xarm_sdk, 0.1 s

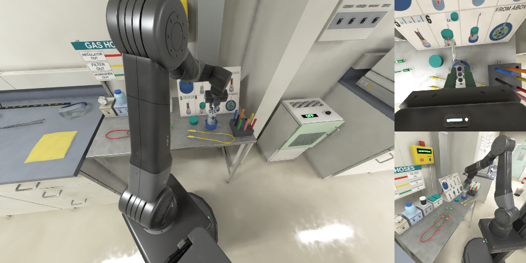R 258 -524 165, 28 -21 -94, -60 -80 0, 18. Base. Camera -114 -54 664, 46 -43 -78, -68 -73 0
arm.set_servo_cartesian([257.8, -523.7, 165.4, -179.9, -20.3, -36.9])
arm.set_gripper_position(142)
base.move(0.0, 0.0, 0.0)

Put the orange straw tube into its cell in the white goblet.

arm.set_servo_cartesian([238.1, -543.7, 179.0, -179.9, -20.1, -36.8])
base.move(0.1, 0.0, 0.0)
